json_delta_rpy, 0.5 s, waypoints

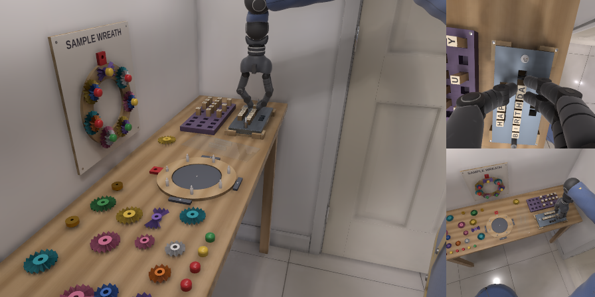R 805 -523 61, -1 -2 -100, -94 -35 1, 9, tips 0 -17 176, 15 14 178, -15 16 178. Base. Camera 217 541 478, 51 -74 -45, -82 -57 0

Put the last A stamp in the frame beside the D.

{"arm": {"position": {"x": -0.6, "y": -1.1, "z": -0.7}, "rotation": {"roll": -0.2, "pitch": 0.3, "yaw": 0.0}, "grip": 0.10, "thumb": {"thumb_x": 0.0, "thumb_y": -3.0, "thumb_z": 0.0}, "index": {"index_x": 0.0, "index_y": 3.0, "index_z": 0.0}, "middle": {"middle_x": 0.0, "middle_y": 3.0, "middle_z": 0.0}}, "base": {"forward": 0.0, "left": 0.0, "turn_left": 0.1}}
